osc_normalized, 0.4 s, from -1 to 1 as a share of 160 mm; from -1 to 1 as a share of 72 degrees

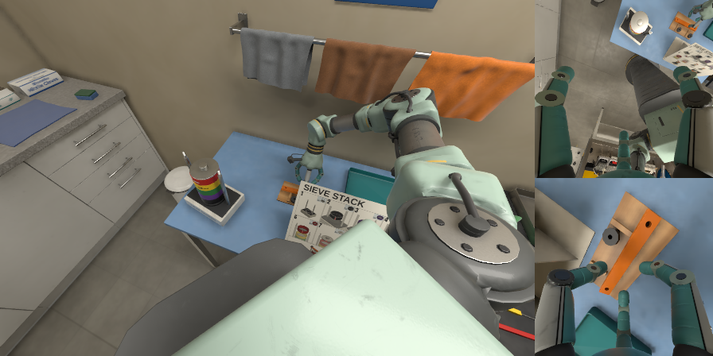R 415 -438 873, -20 23 -95, 61 -73 -31, 52, tips 0 -35 146, 29 17 146, -29 17 146. L 478 69 1532, 0 0 -100, 0 -100 0, 142, tips 0 82 147, 71 -41 147, -71 -41 147. Base. Head -32 52. Camera 90 -43 1531, 52 -32 -79, -53 -85 0

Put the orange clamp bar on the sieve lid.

[-0.033, 0.028, -0.162, -0.029, -0.022, 0.000, 0.25, 0.000, -0.004, 0.006, 0.007, 0.008, 0.007, -0.007, 0.007, 0.007, 0.000, 0.000, 0.000, 0.000, 0.000, 0.000, -1.00, 0.000, 0.000, 0.000, 0.000, 0.000, 0.000, 0.000, 0.000, 0.000, 0.000, 0.000, 0.000, 0.000, 0.000]
